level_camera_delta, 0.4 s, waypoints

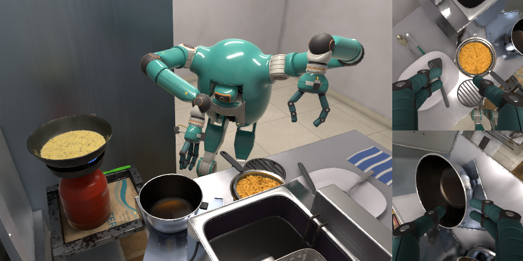R -26 727 884, -24 80 -54, 34 59 73, 39, tips 0 -29 146, 12 28 147, -12 28 147. L 361 510 859, -11 94 -33, -95 0 30, 50, tips 0 34 146, 12 -34 146, -12 -33 147. Camera 1641, 1 54 84, 100 -2 0

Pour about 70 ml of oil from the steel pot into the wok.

R502504497500500500501t500500500i500501500m500500500 L500500500500500500501t500501500i500500500m500500500
